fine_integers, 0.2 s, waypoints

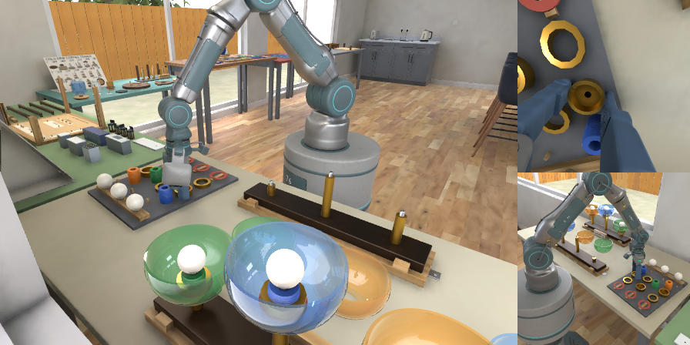R 559 10 22, 1 0 -100, 24 97 0, 52. Base. Camera 737 805 484, -43 -79 -44, -88 47 1
55891,959,2207,3734,31142,39,5219,0,0,0

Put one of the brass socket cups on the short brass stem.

53712,3251,5207,3731,31132,41,4390,0,0,0
